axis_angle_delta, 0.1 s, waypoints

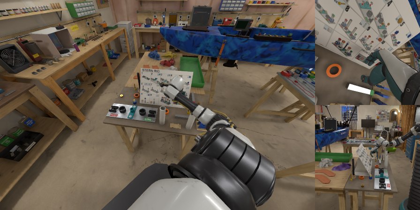R 384 -551 979, -20 5 -98, 49 -86 -15, 41, tips 15 19 124, 24 75 125, 6 75 126, -10 40 66, -21 39 59. Base. Head -41 47. Camera 51 -59 1546, 51 -45 -73, -66 -75 0

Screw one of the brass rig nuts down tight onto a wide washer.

position: -7.2 -9.7 -1.0; rotation: -0.35 0.22 -0.91 15.1; gripper: 4.2; thumb: 0.0 -0.1 0.0; index: 0.0 0.1 0.0; middle: 0.0 0.0 0.0; ring: 0.0 0.0 0.1; little: 0.0 0.0 0.0
base: 0.1 0.0 0.0
head: 0.2 0.0
